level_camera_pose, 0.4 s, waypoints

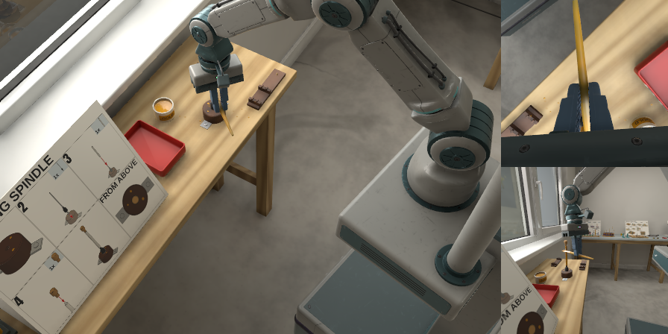R -81 1120 929, 4 99 -13, -94 -1 -34, 9. Base. Camera 1276, -1 83 56, 100 1 0
R480780482504599487406499466009 B500500500

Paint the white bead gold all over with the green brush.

R481780483504599487406499466000
